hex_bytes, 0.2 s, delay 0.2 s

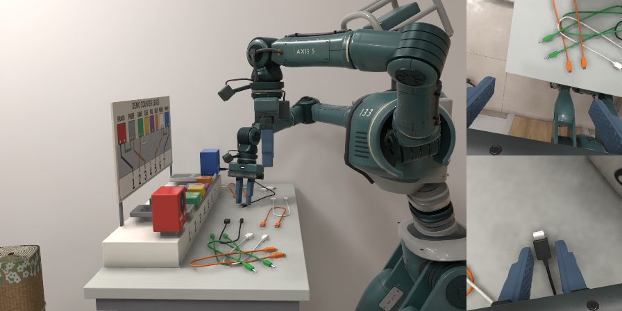R 22 372 1559, -11 98 -16, -82 0 58, 27. L 67 148 1004, 0 100 0, 9 0 100, 110. Base. Camera 392, 0 14 99, 100 3 0

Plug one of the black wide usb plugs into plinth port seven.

800800800800800800C15800800800800800800000800800800
